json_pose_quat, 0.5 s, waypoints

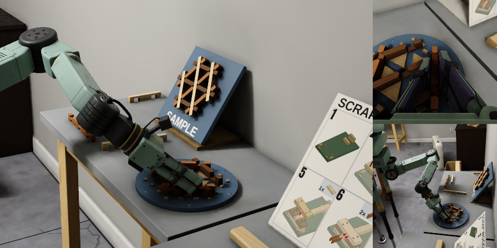R 638 -441 46, 59 -55 -59, -68 -74 1, 15. Base. Camera -141 -1169 609, 67 64 -38, 71 -71 4
{"arm": {"position": [0.638, -0.441, 0.046], "rotation": [0.171, 0.832, -0.320, 0.420], "gripper": 0.015}, "base": [0.000, 0.000, 0.000]}

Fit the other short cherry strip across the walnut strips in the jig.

{"arm": {"position": [0.639, -0.436, 0.081], "rotation": [0.168, 0.834, -0.317, 0.420], "gripper": 0.030}}
